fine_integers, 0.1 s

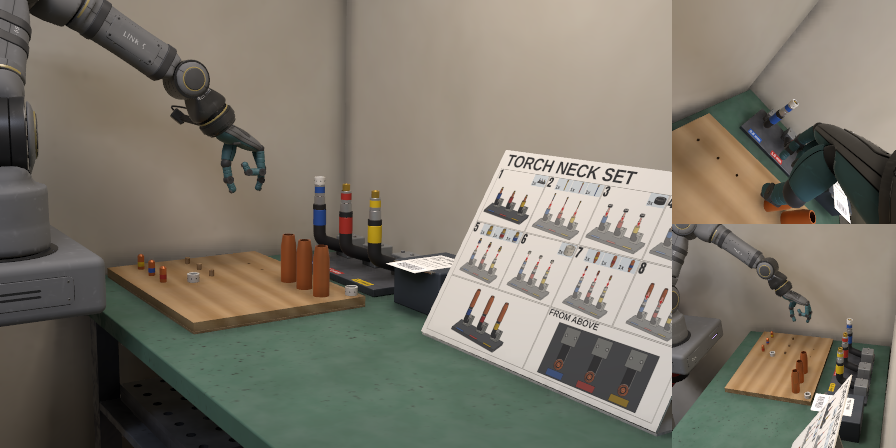R 507 165 175, 2 -2 -100, 100 -3 2, 23, tips 12 15 104, 13 64 105, 6 37 62. Base. Camera -169 -1265 396, 51 84 -18, 86 -52 1
50743,16521,17486,22328,21688,20,2307,1242,1471,10413,1282,6400,10526,551,3677,6221,0,0,0

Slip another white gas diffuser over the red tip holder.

44983,15426,13659,21981,21740,-599,2375,1251,1370,10422,1284,6471,10500,552,3678,6233,-1,1,0
